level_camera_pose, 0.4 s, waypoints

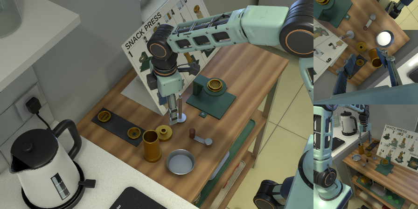R -15 1002 758, 1 100 0, 36 0 -93, 70. Base. Camera 1176, -4 79 61, 100 5 0
R496751439501600500536500407070 B500500500

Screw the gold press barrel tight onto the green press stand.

R483758426501600500561499421070
